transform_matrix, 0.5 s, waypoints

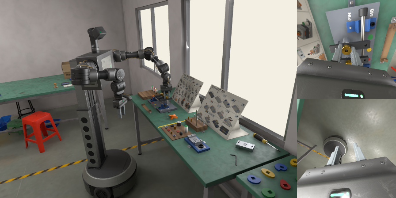R 364 -433 217, 0 0 -100, -17 -98 0, 41. L 610 200 103, 0 0 -100, -99 -16 0, 27. Base. Camera 803 -1637 810, -19 91 -36, 98 17 -7
right matrix: 0.985 -0.174 -0.002 0.364 -0.174 -0.985 0.001 -0.433 -0.002 -0.001 -1.000 0.217; gripper: 0.041
left matrix: 0.157 -0.988 0.000 0.610 -0.988 -0.157 -0.003 0.200 0.003 0.001 -1.000 0.103; gripper: 0.027
base: 0.000 0.000 0.000

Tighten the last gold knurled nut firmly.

right matrix: 0.985 -0.174 -0.003 0.364 -0.174 -0.985 -0.002 -0.433 -0.003 0.003 -1.000 0.217
left matrix: -0.533 -0.846 -0.002 0.610 -0.846 0.533 -0.002 0.200 0.003 0.001 -1.000 0.104; gripper: 0.042
